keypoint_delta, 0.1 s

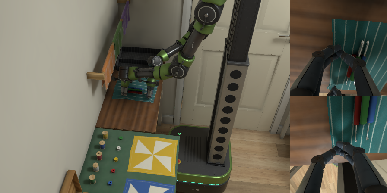R 28 1473 1610, -10 99 2, 13 0 99, 0, tips 0 -2 145, 12 2 147, -12 3 146. L -130 1472 1635, -11 99 2, 13 0 99, 0, tips 0 2 145, 12 -2 147, -12 -3 146. Base. Camera 1506, 0 68 74, 100 0 0

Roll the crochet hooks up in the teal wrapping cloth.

R500499500t500497500i500502499m500502500 L500499500500500501500500501t500493495i500507496m500505498 B500500500
